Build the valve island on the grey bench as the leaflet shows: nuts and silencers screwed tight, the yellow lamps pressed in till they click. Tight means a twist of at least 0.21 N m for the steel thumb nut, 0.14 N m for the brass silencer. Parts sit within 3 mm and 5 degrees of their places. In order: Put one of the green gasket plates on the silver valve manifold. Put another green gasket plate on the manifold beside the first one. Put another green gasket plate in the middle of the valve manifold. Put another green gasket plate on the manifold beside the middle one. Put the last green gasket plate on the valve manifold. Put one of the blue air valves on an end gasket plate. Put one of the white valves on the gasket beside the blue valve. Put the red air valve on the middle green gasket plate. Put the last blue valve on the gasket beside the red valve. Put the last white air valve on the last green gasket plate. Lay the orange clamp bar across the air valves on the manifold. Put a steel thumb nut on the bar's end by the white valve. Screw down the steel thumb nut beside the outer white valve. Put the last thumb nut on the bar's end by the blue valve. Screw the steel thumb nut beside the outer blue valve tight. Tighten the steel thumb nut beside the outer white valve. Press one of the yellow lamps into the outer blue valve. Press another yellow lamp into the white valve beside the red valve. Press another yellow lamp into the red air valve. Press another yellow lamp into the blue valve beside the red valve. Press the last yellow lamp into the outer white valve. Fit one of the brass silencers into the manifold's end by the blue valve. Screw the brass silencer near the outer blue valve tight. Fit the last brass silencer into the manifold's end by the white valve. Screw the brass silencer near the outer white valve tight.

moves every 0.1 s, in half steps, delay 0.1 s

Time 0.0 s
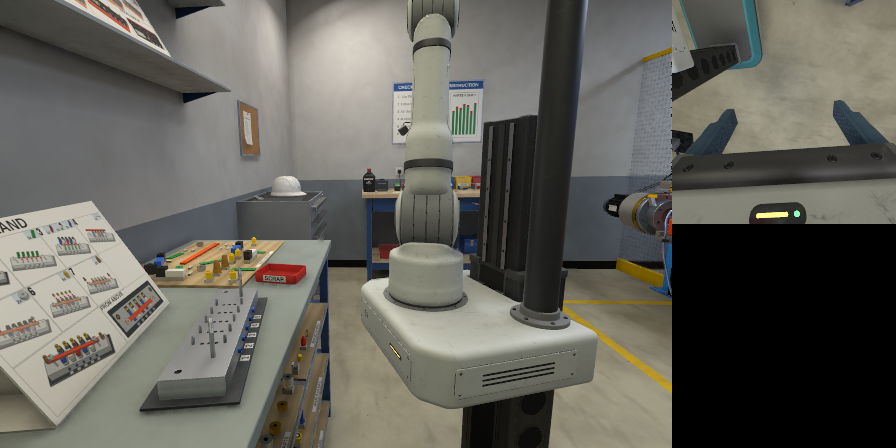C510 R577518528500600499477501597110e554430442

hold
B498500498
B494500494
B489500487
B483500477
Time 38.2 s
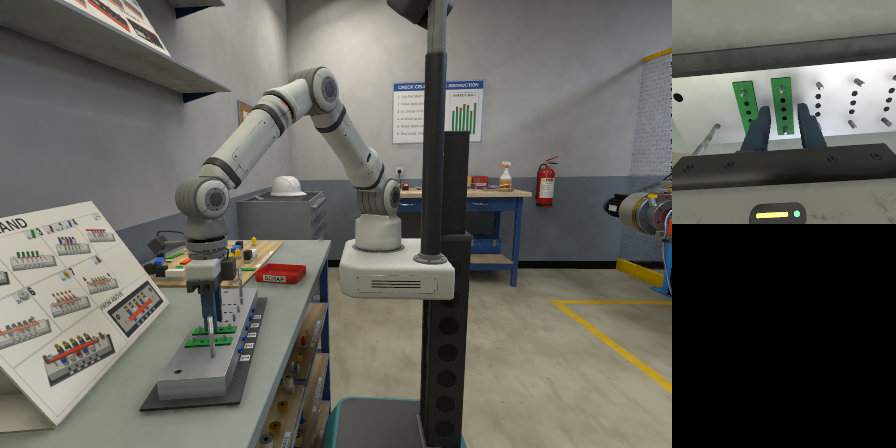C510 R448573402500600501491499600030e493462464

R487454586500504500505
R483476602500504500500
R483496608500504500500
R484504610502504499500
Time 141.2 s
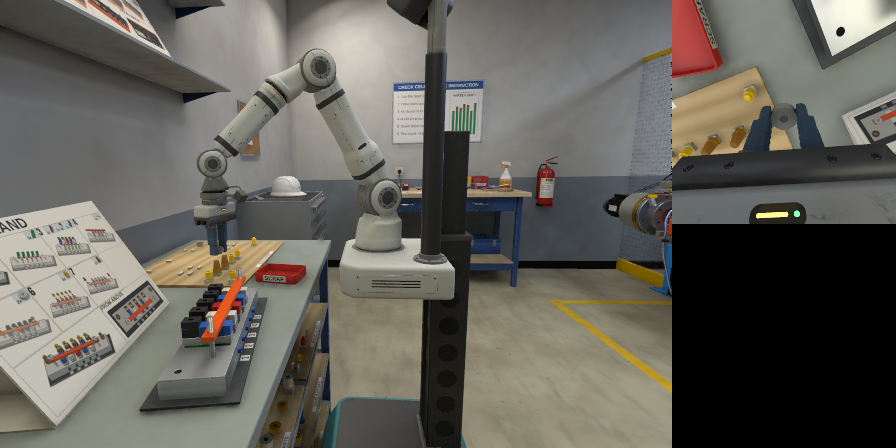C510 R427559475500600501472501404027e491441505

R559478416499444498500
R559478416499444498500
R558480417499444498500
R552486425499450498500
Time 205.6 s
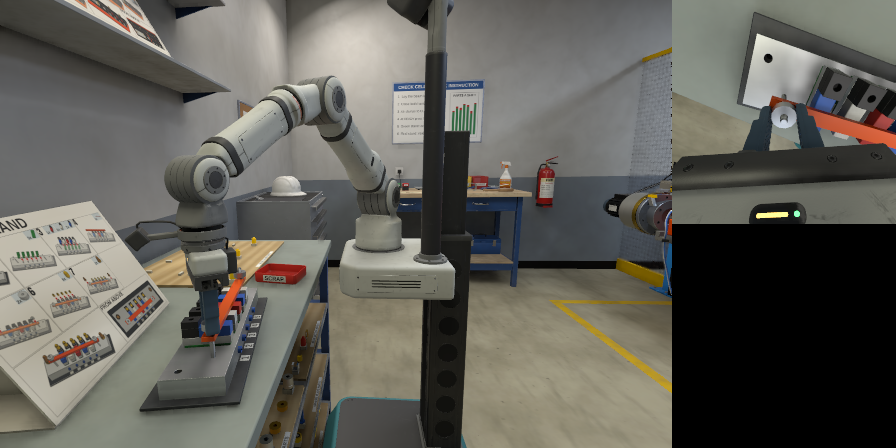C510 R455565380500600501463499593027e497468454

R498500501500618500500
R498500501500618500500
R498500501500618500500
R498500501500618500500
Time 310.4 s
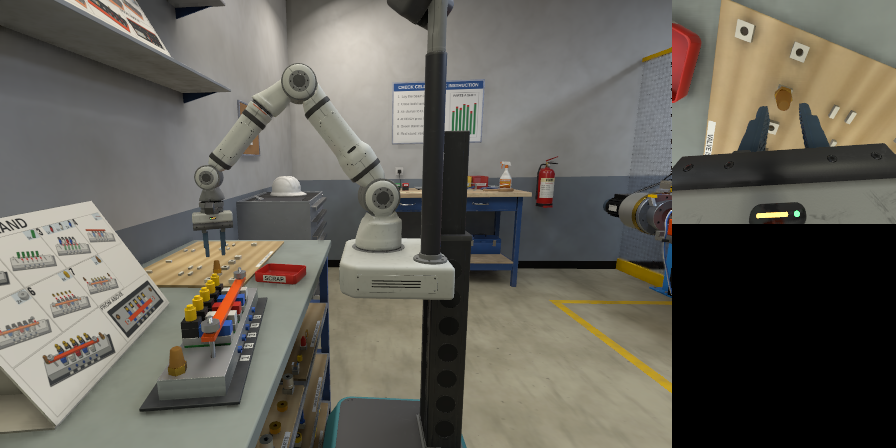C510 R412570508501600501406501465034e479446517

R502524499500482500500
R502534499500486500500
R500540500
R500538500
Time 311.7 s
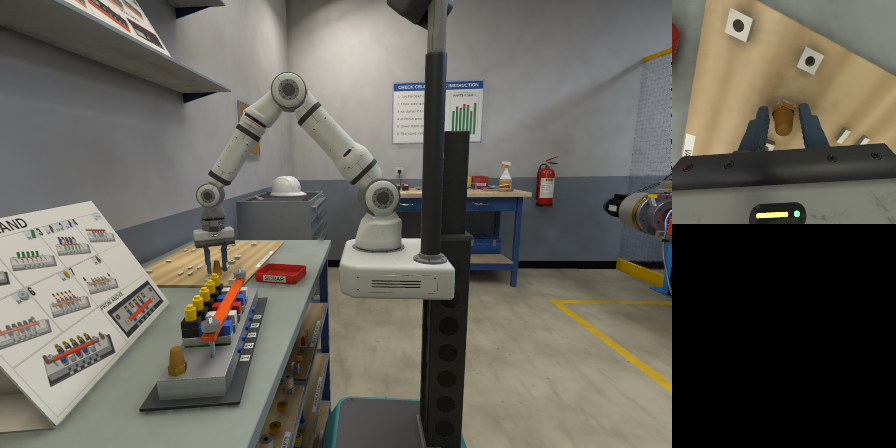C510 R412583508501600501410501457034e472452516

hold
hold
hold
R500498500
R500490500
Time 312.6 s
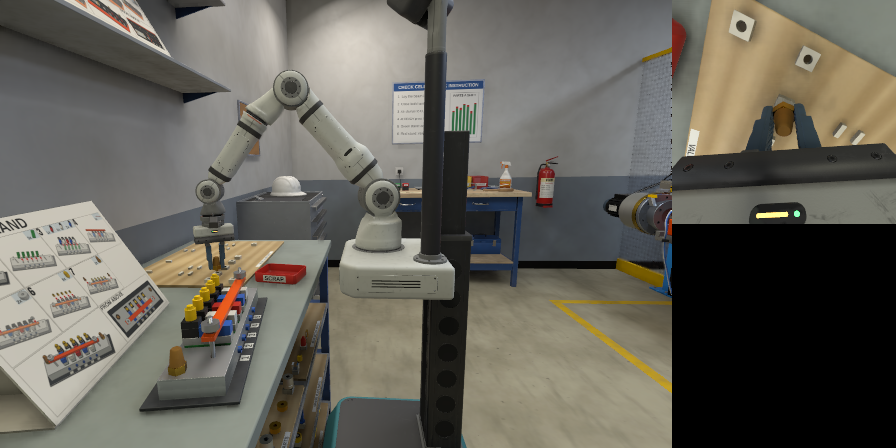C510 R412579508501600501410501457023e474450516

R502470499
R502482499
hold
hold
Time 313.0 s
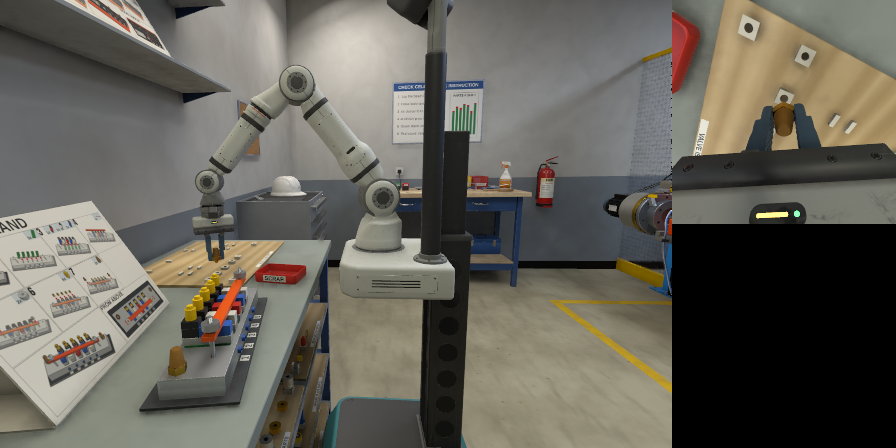C510 R412573508501600501410501457023e478448517

hold
R507482486500488500500
R516468467500474500500
R530470437500456500500
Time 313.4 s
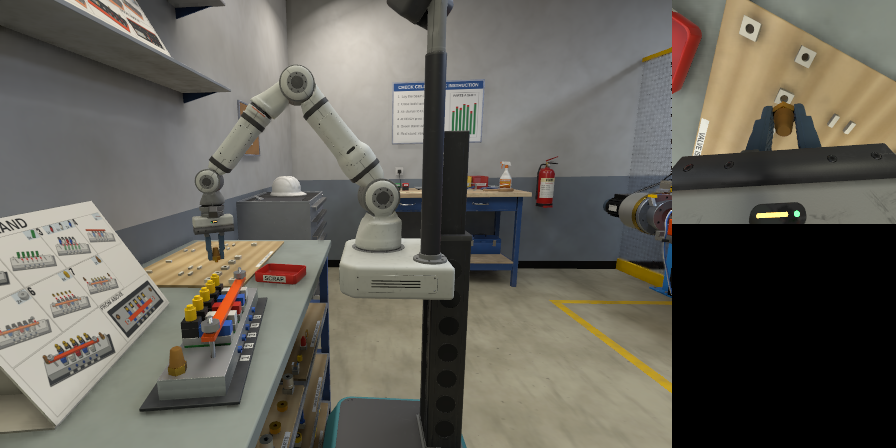C510 R413571507501600501411501454023e479447516

R540482415500438500500
R543488404500428500500
R546492401499426498500
R545494402499426498500
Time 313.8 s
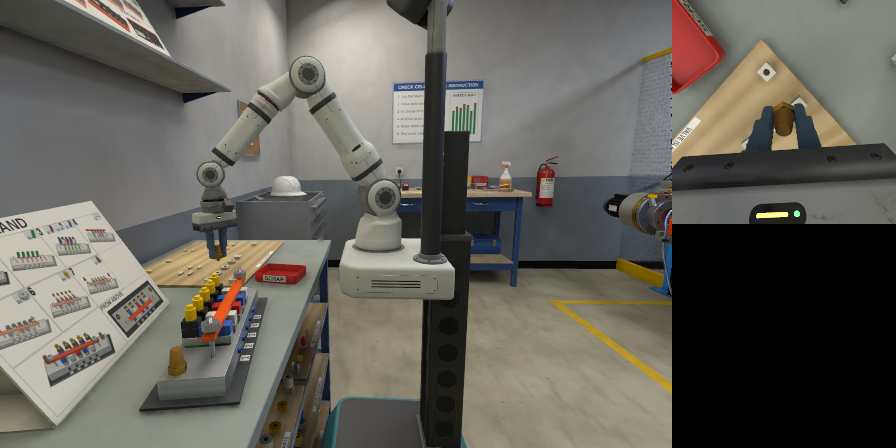C510 R421567490500600501438501422023e486443509

R545494402499426498500
R546494401497426500500
R546496404497428500500
R540502415500436500500
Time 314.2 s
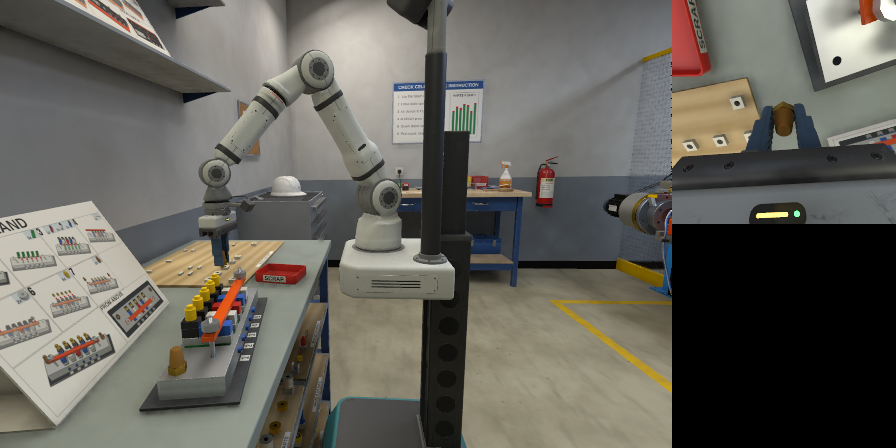C510 R429566472501600501482501402023e491442500

R532510430500446500500
R520520453499464498500
R512522474499482498500
R505514490498492501500
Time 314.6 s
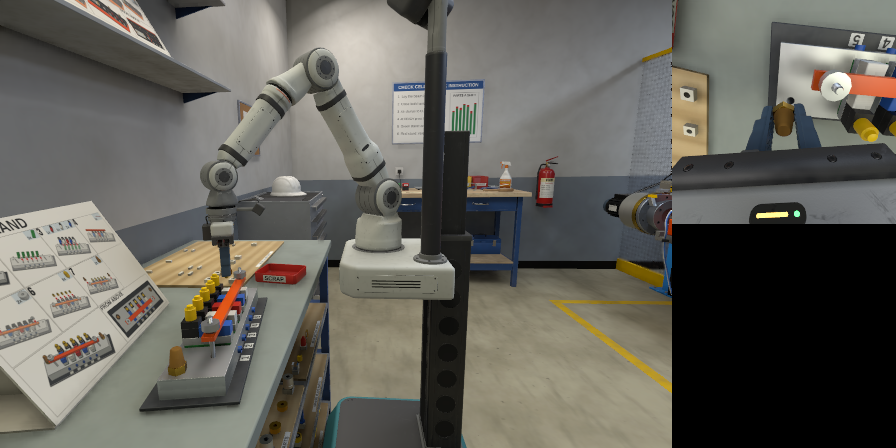C510 R438568454500600501529501404023e492444493

R502504499498498501500
hold
hold
R496512498
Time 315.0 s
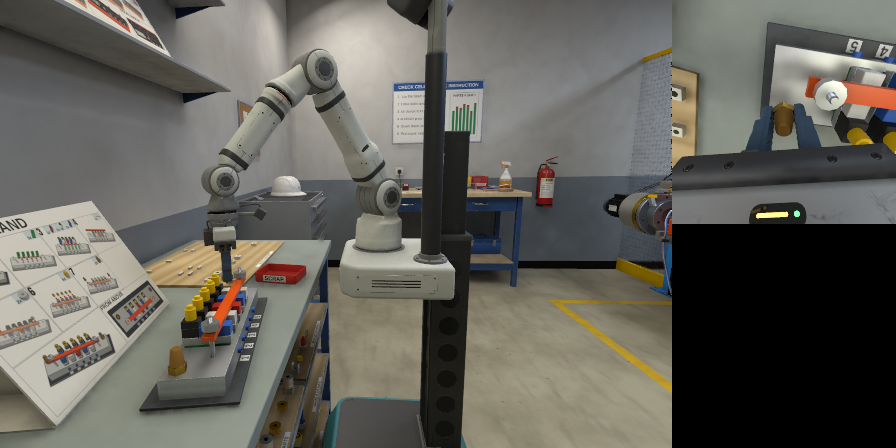C510 R438570453500600501532501405023e492445492

R492522497
R490524498
R494520500
R498516501
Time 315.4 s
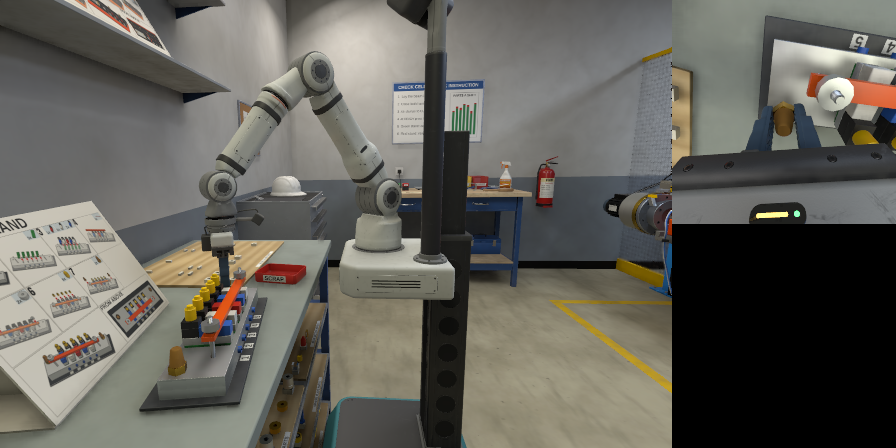C510 R437573452500600501532501405023e489447490

R500514500
hold
hold
R499502498
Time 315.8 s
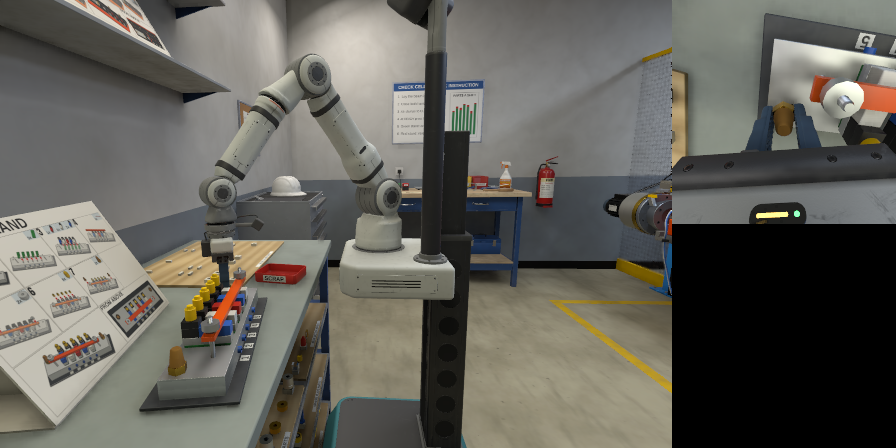C510 R437576452500600501532501405023e488448489

hold
R499502498500508500500
R499502498500548500500
R497502500500592500500
R497502500500614500500
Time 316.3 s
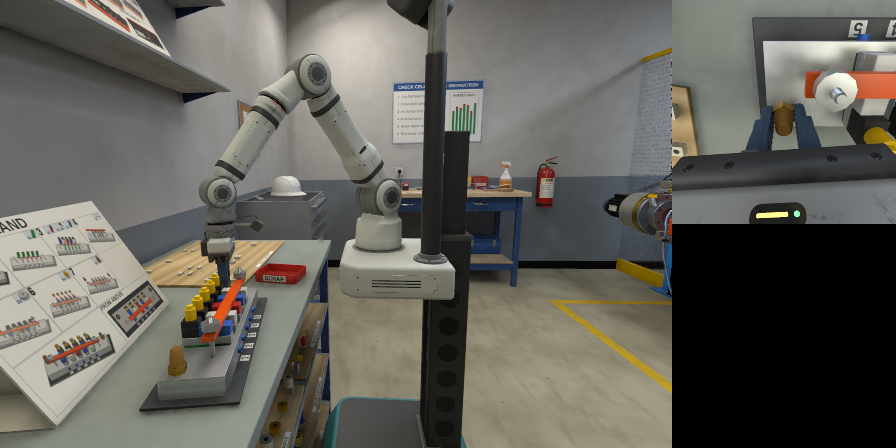C510 R437576452500600501508501400023e488448489

R497502500500618500500
R499502498500618500500
R500502500501620502500
R500502500501620502500
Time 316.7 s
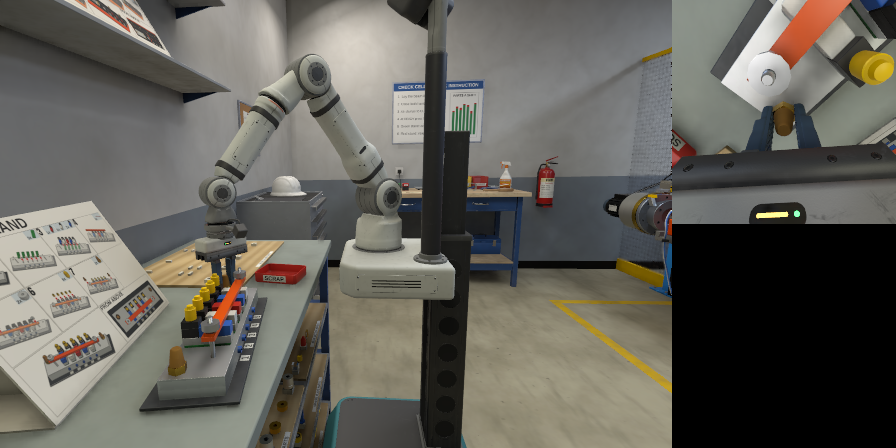C510 R437576452501600501429501429023e488448489

R500502500500618500500
R500502500500618500500
R500502500500618500500
R500502500500618500500
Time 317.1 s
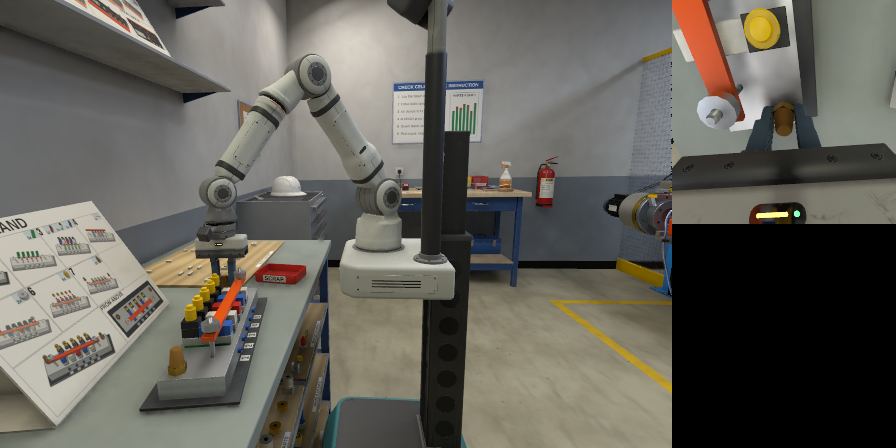C510 R437576452500600501400500509023e488448489

R500502500500618500500
R500502500500620500500
R500502500500620500500
R499502498500618500500
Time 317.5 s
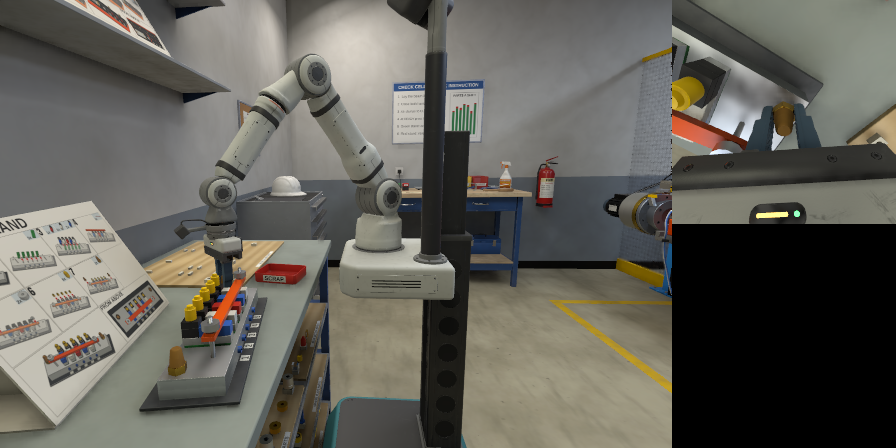C510 R437576452500600501444500583023e488448489

R499502498500618500500
R499502498500618500500
R499502498500618500500
R499502498500618500500
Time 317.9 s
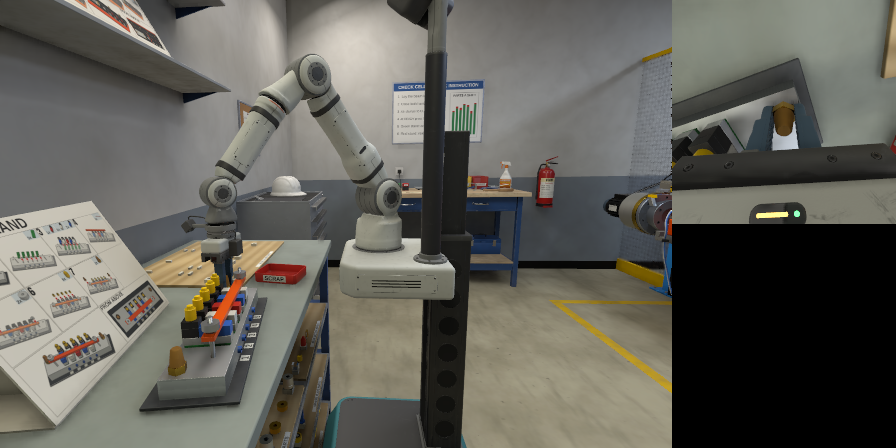C510 R437576452500600500527499596023e488448489

R499502498500618500500
R499502498500618500500
R499502498500618500500
R499502498500618500500
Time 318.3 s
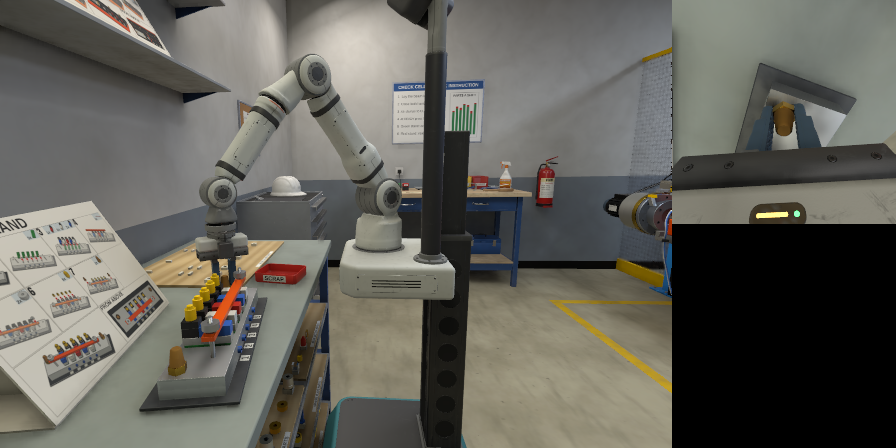C510 R437576452500600500591500541023e488448489

R499502498500618500500
R499502498500618500500
R499502498500610500500
R499502498500570500500
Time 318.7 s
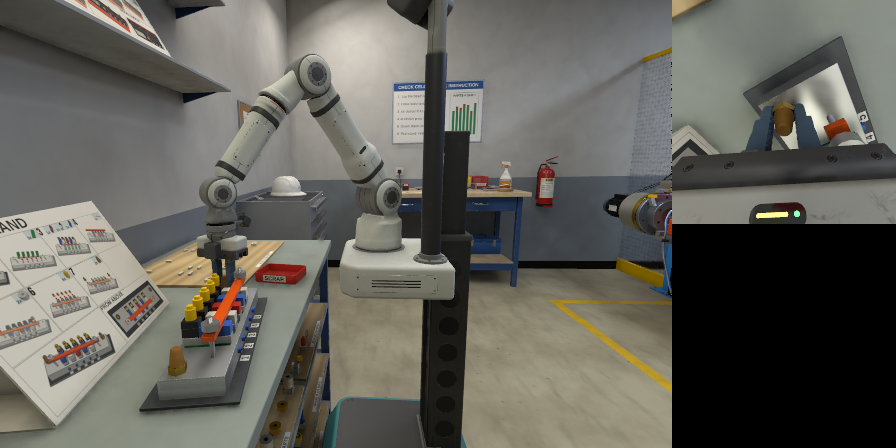C510 R437576452500600501590500457023e488448489

R499502498500526500500
hold
hold
R499502498500500500515
R499502498500500500511
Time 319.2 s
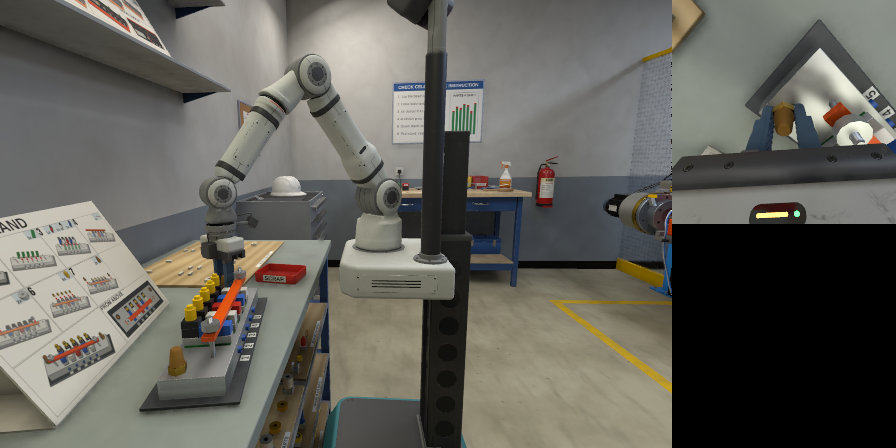C510 R437576452500600501579500439023e488448489

hold
hold
hold
hold
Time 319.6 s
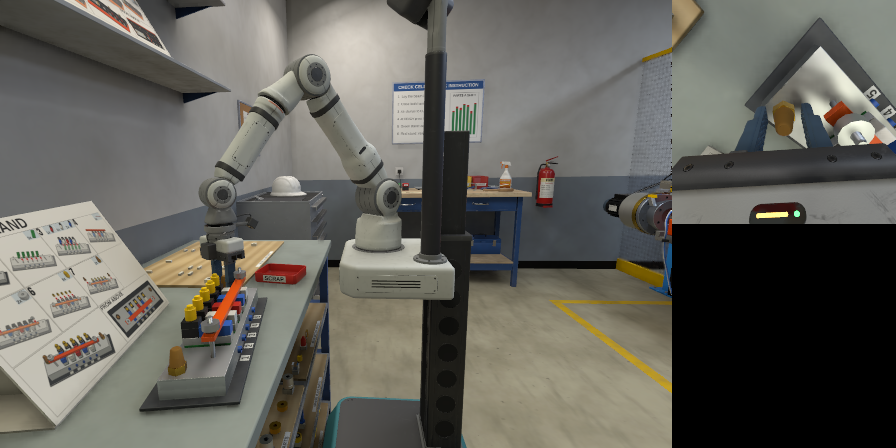C510 R437577452500600501579500439038e487448489

hold
hold
R500500500500492500500
R500500500500452500500
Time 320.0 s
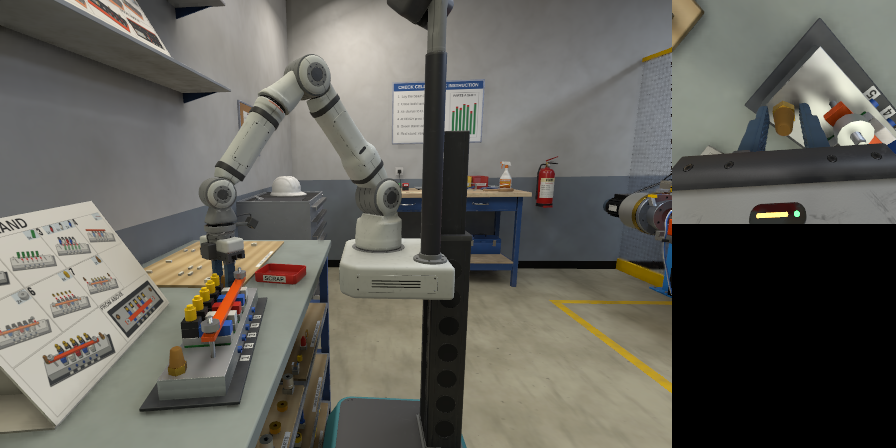C510 R437577452500600501579500439034e487448489

R500498500500408500500
R501496502500388500500
R501496502500384500500
R500498500500382500500
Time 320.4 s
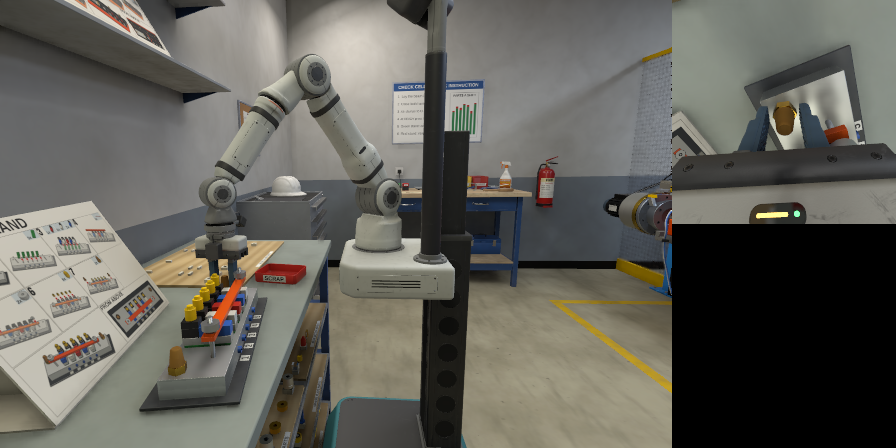C510 R437576452500600501600500491034e488448489

R500498500500382500500
R500500500500384500500
R500500500500384500500
R500500500502382499500
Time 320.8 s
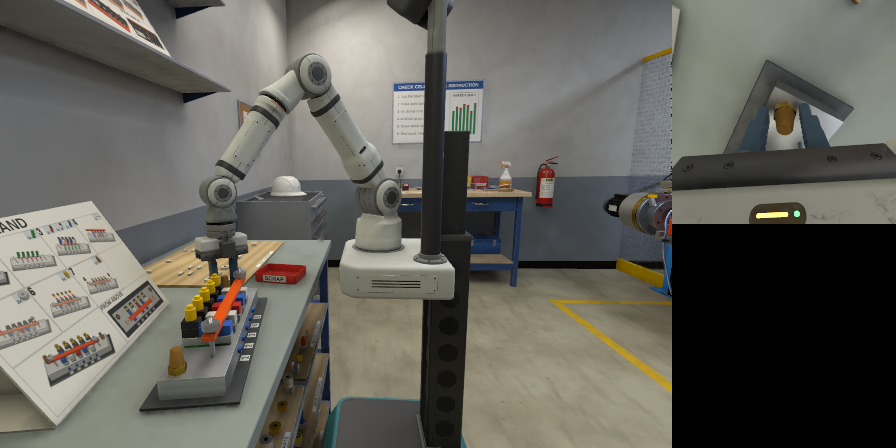C510 R437576452500600500571500570034e488448489

R500500500502382499500
R500500500500384500500
R500500500500384500500
R501498502500384500500
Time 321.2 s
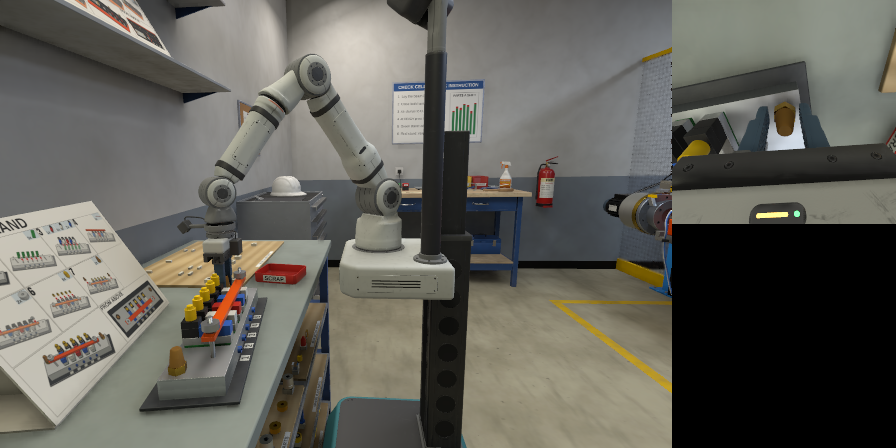C510 R437576452500600501492499600034e488448489

R500500500500382500500
R500500500500382500500
R500500500500384500500
R500498500500384500500
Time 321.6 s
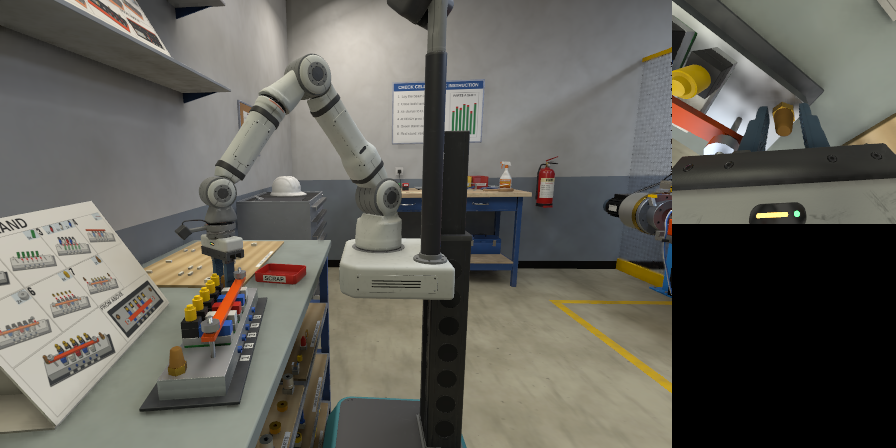C510 R437576452500600501418500557034e488448489

R500500500500384500500
R500500500500384500500
R500500500500382500500
R500498500500382500500
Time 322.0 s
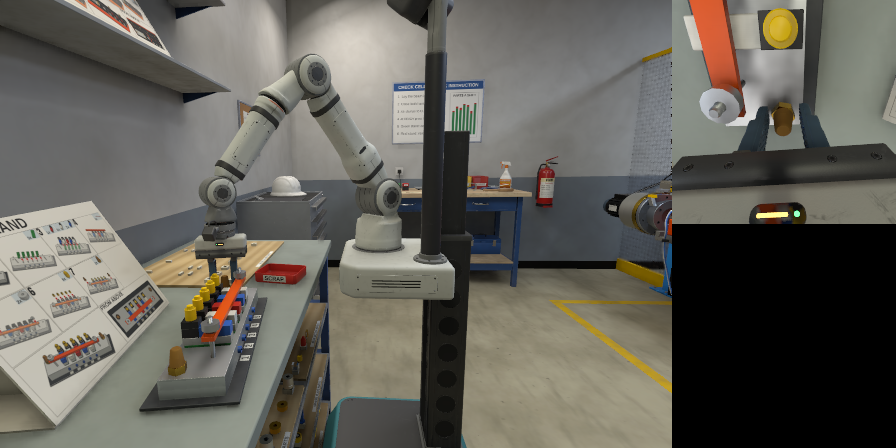C510 R437576452500600500403500475034e488448489

R500500500500384500500
R500500500500384500500
R500500500500390500492
R500500500500432500500
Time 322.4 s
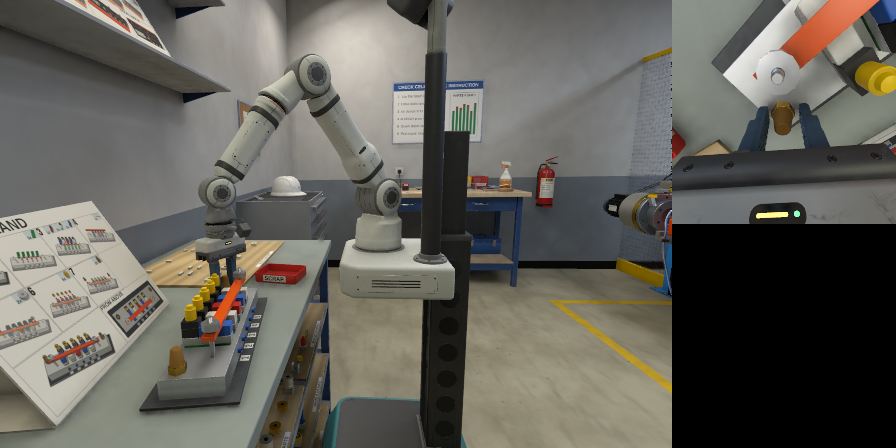C510 R437576452501600501457501410034e488448489

R500500500500476500500
hold
R501498502500500500492
hold
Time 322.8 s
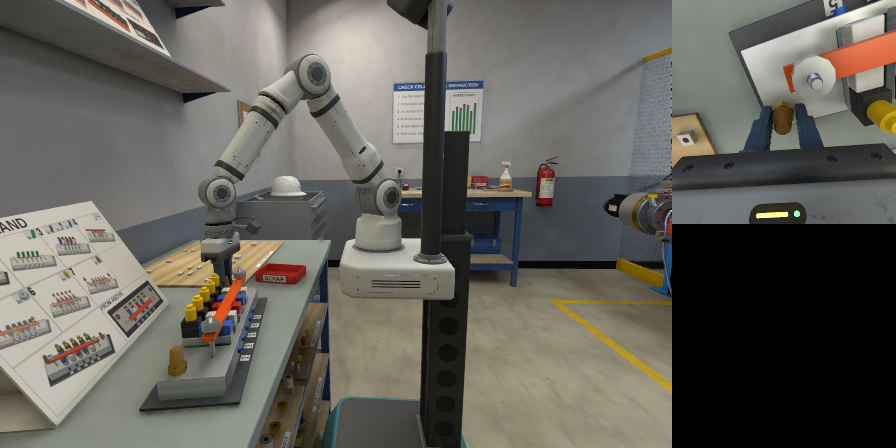C510 R437576452501600501487501401026e488448489

hold
hold
R502498499498508501492
R502498499498548501500
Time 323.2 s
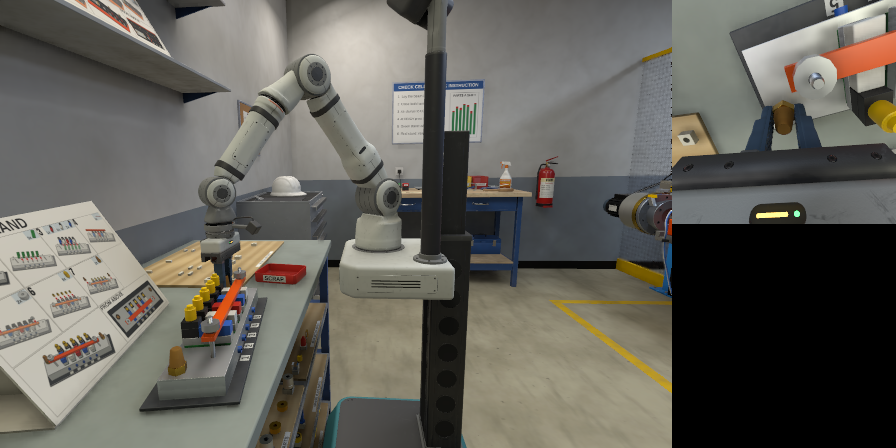C510 R437576452500600501486501401023e488448489

R502498499500592500500
R502498499500614500500
R502498499500618500500
R500498497500618500500
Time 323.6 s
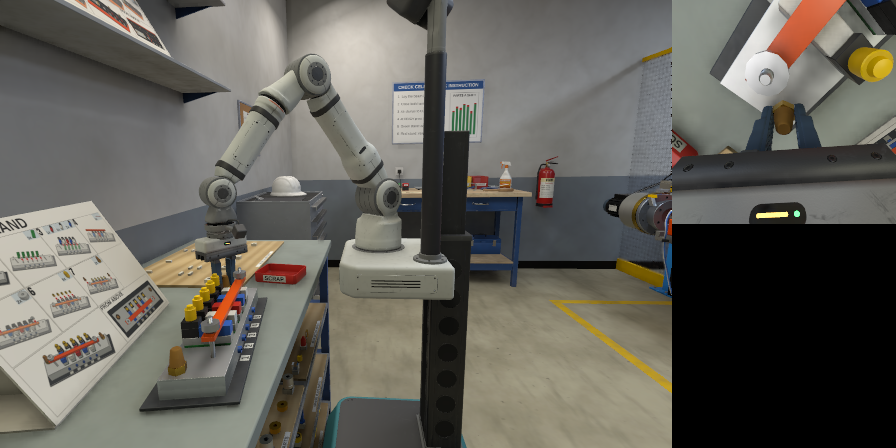C510 R437576452500600501428501431023e488448489

R500498497500618500500
R500498497500618500500
R500498497500618500500
R499498496500618500500
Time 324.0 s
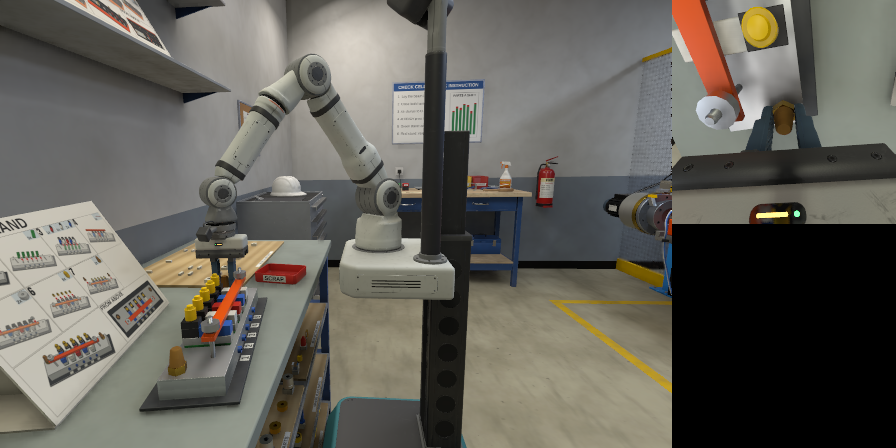C510 R437576452500600501401500510023e488448489

R497498497500618500500
R497498497498618501500
R497498497498620501500
R497498497500620500500
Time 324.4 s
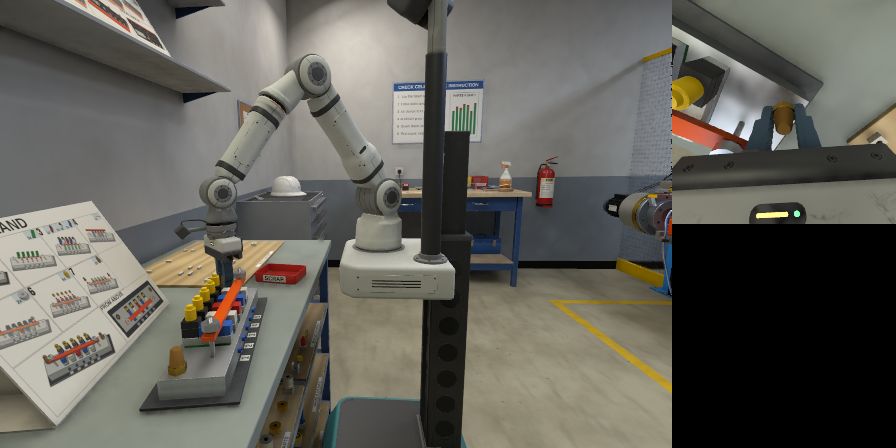C510 R437576452501600501444500583023e488448489

R496498498500618500500
R496498498500618503500
R497500500500618503500
R497500500500618500500
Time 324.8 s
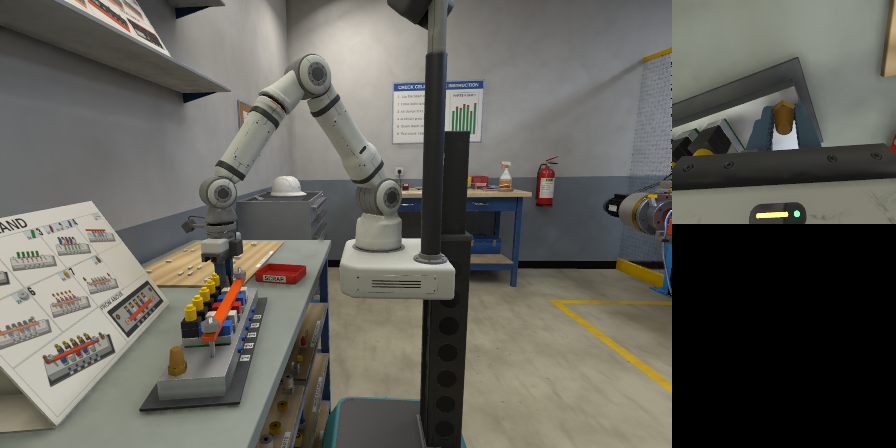C510 R437576452500600501528499596023e488448489

R497500500500618500500
R497500500501618502500
R497500500501618502500
R498498501500618500500
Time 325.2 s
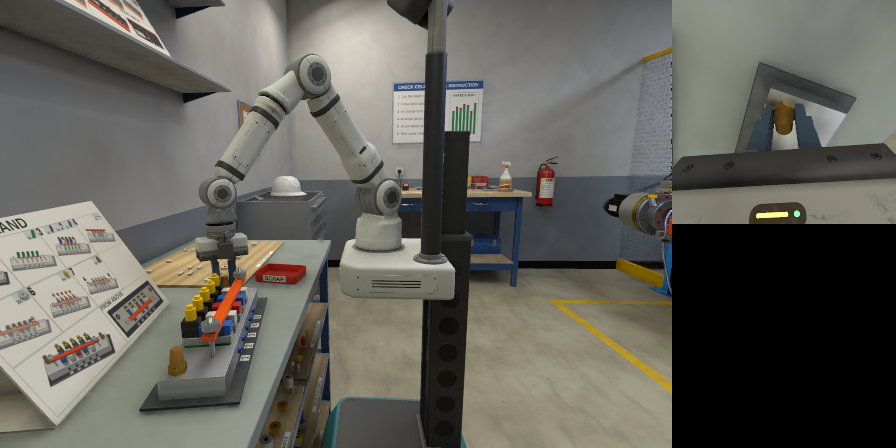C510 R437576452501600501591499541023e488448489

R498498501500618500500
R498498501501618502500
R498498501501610502500
R498498501500568500500
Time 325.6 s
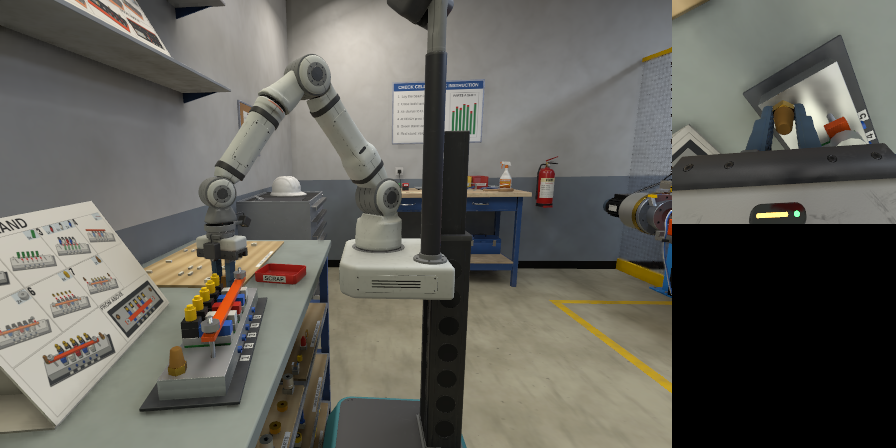C510 R437576452500600500590500456023e488448489

R500498500500524500500
hold
hold
R500498500501500502514
R500498500500500500510
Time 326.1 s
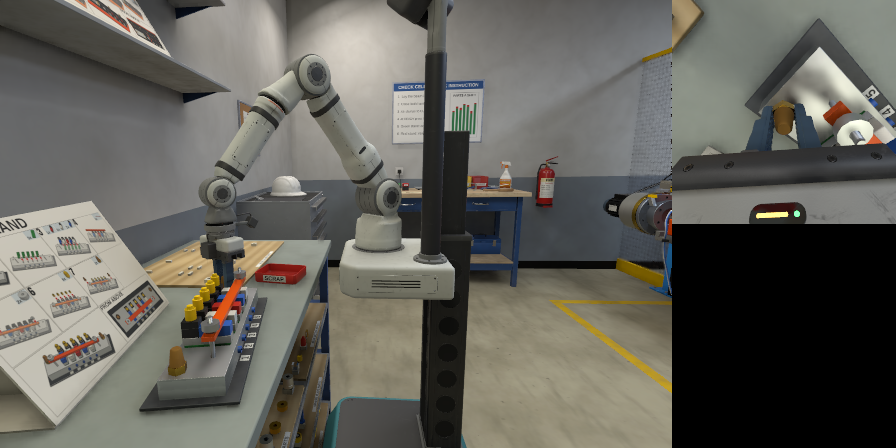C510 R437576452501600500579500439023e488448489

R500498500500500500500
hold
R501500502500492500500
R501500502500452500500
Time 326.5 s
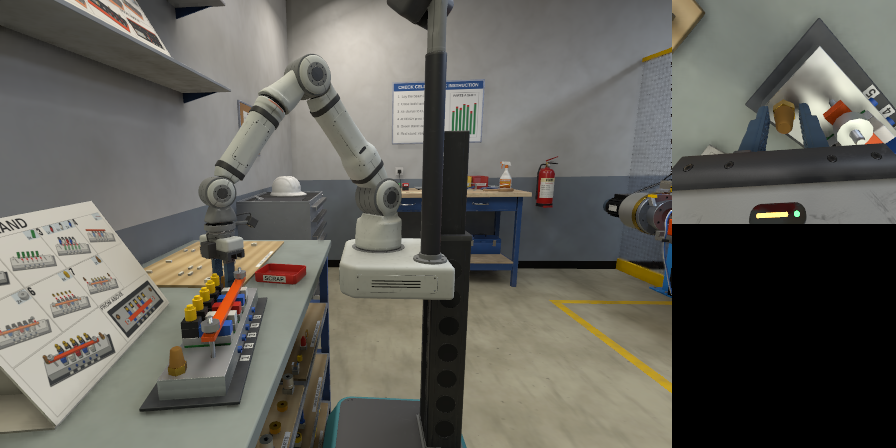C510 R437576452500600501579500439033e488448489

R500500500500408500500
R500500500500386500500
R500500500500382500500
R500500500500384500500
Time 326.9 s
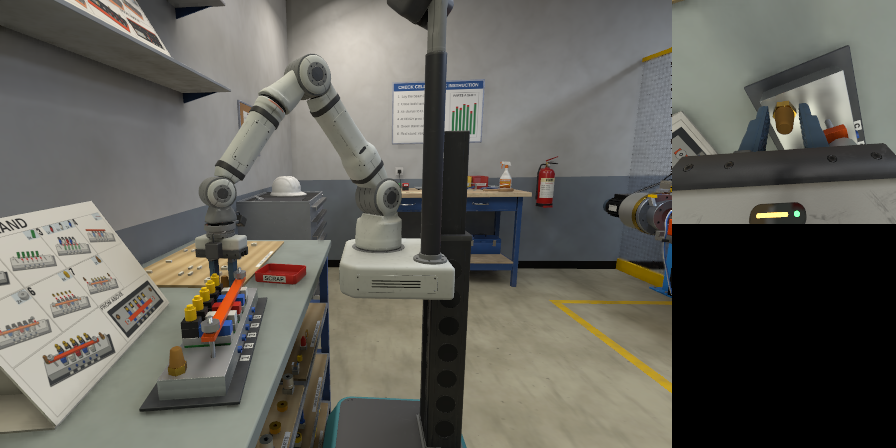C510 R437576452500600501600500491033e488448489

R500500500500384500500
R500500500500382500500
R500500500500382500500
R500500500500384500500
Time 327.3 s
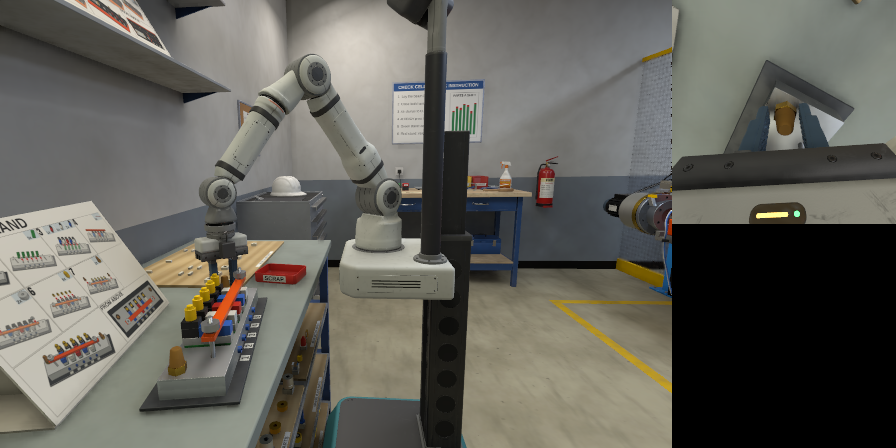C510 R437576452500600501571500571033e488448489

R500500500500384500500
R501500502500384500500
R501498502500384500500
R500498500500382500500
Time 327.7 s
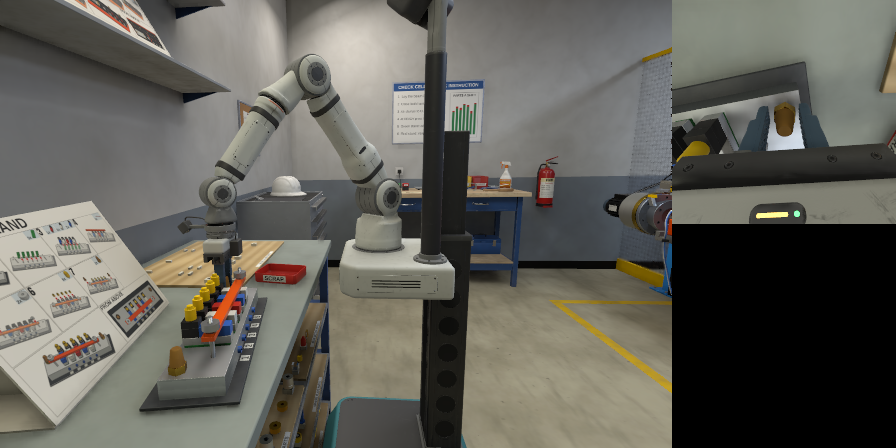C510 R437577452500600500492500600033e488448489

R500500500500382500500
R500500500500384500500
R500500500501384502500
R500500500501382502500
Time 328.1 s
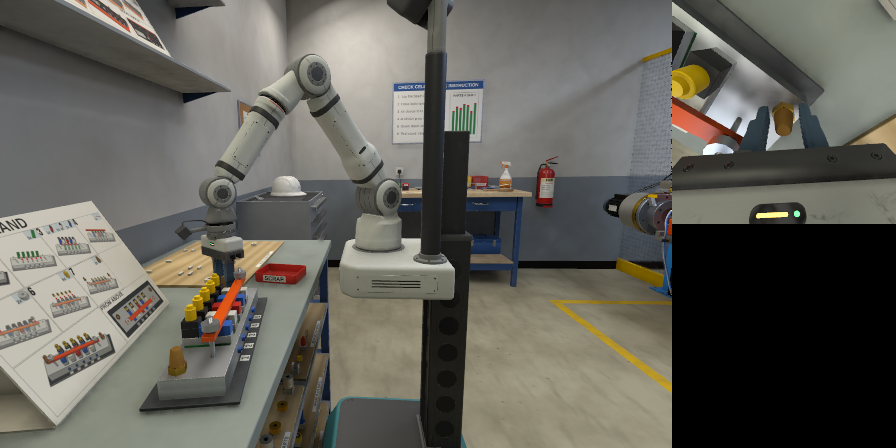C510 R437576452500600500418500558033e488448489

R502500499500382500500
R500500500500384500500
R500500500500384500500
R500500500500384500500
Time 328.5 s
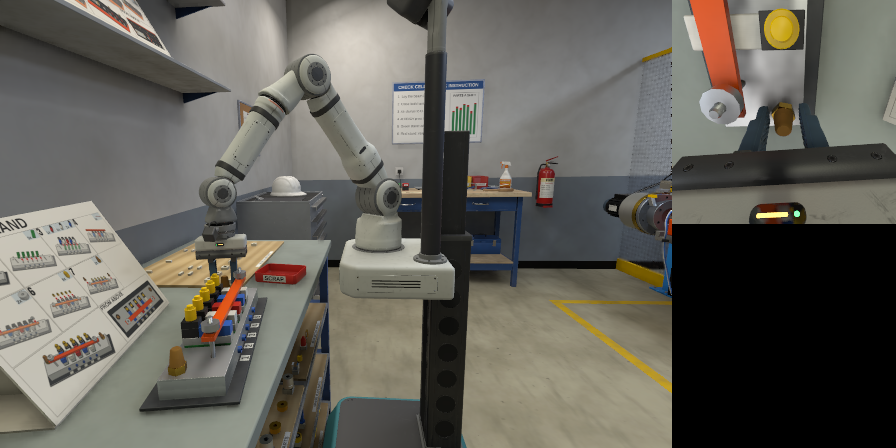C510 R437576452500600500403500475033e488448489

R500498500500384500500
R500498500500382500500
R500500500500390500492
R500500500500432500500
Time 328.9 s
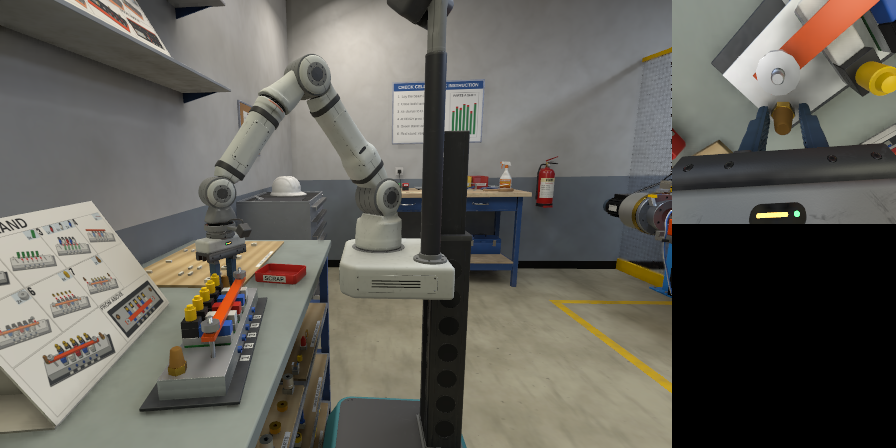C510 R437576452500600501448501415033e488448489

R500500500500476500500
R500498500500496500492
hold
hold
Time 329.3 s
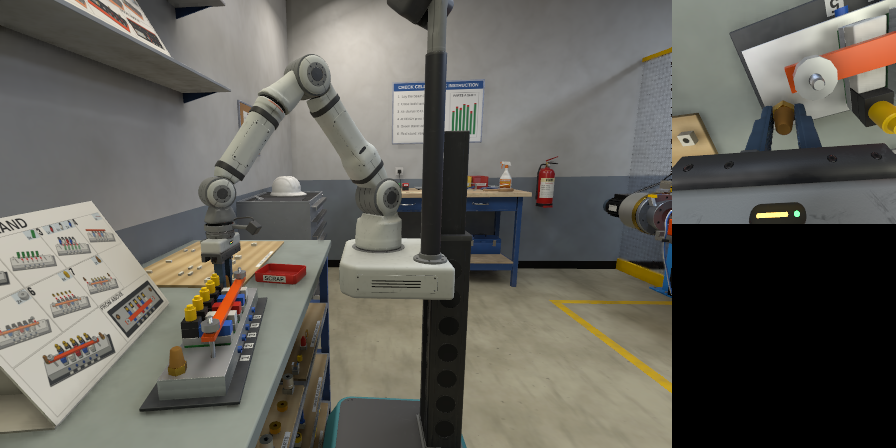C510 R437576452501600501487501401023e487448489

R500500500498508501500
R500500500498550501492
R500500500500594500500
R500500500500612500500
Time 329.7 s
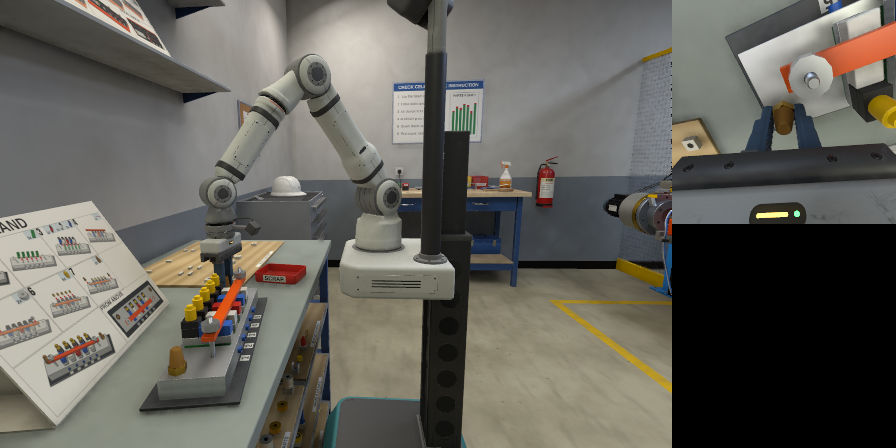C510 R437576452500600500472500404023e488448489

R500500497500616500500
R500500497500618500500
R500500497500618500500
R499500498500616500500
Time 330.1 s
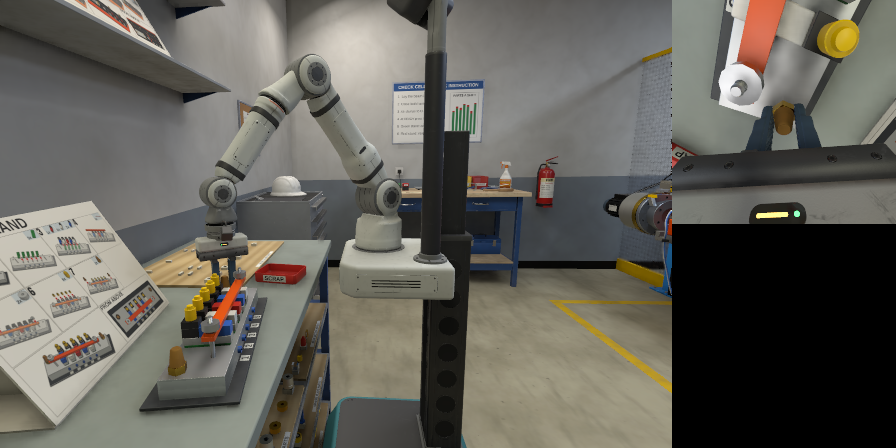C510 R437576452500600501409500458023e488448489

R499500498500616500500
R499500498500618500500
R499500498500618500500
R499500498500616500500
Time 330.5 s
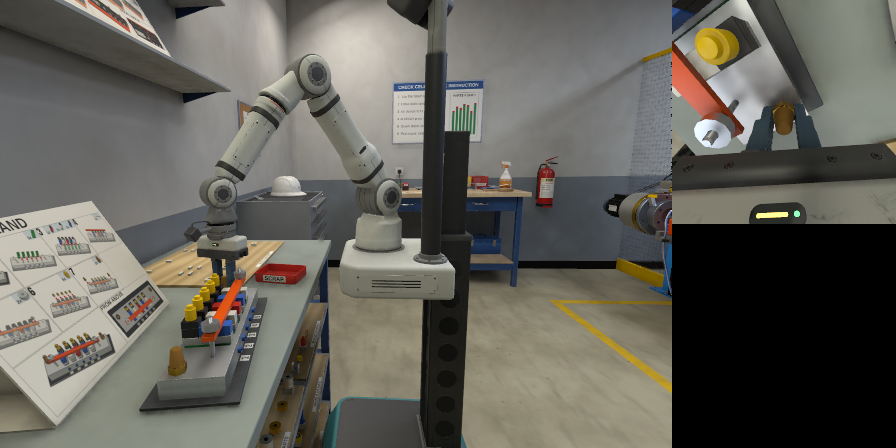C510 R437577452500600501410500543023e488448489

R499500498500616500500
R499500498500618500500
R499500498500618500500
R497500500500616500500
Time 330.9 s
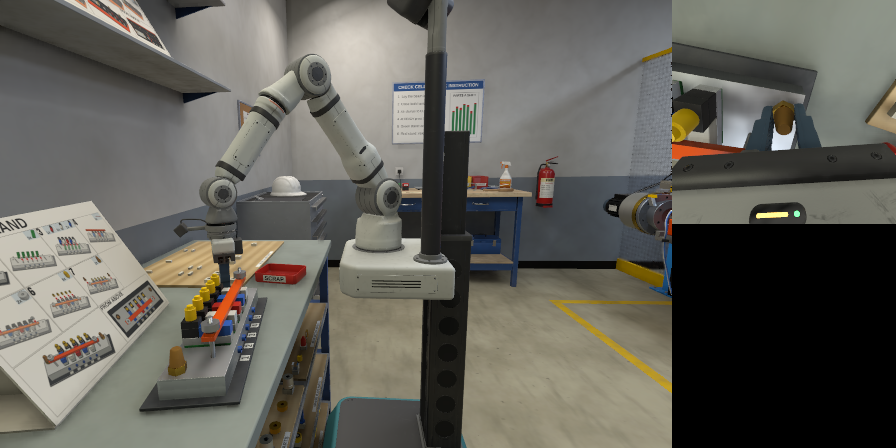C510 R437577452500600501475499597023e488448489

R497500500500616500500
R497500500500618500500
R497500500500618500500
R497500500500618500500
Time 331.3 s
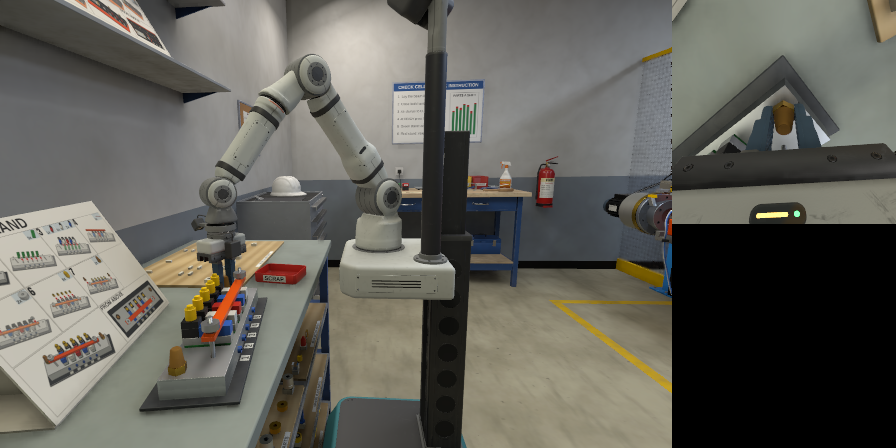C510 R437577452500600501558499582023e488448489

R497500500500618500500
R498500501500616500500
R498500501500616500500
R498500501500618500500
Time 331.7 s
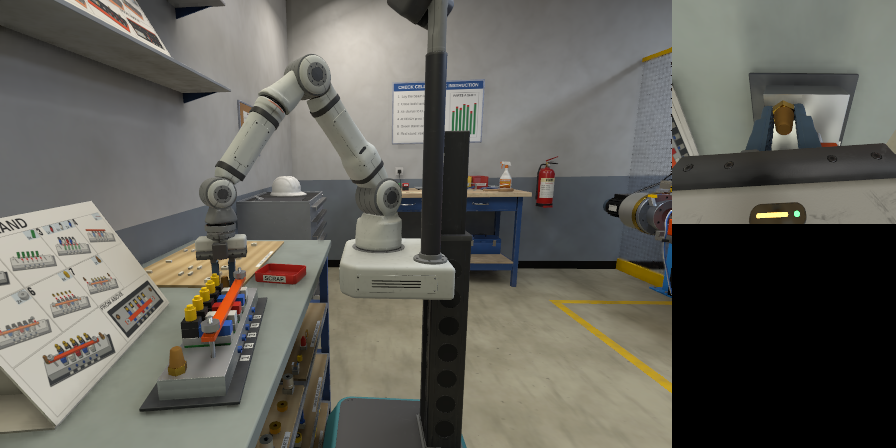C510 R437577452500600500598500519023e487448489

R498500501500610500500
R500500500500568500500
R500500500500524500500
hold
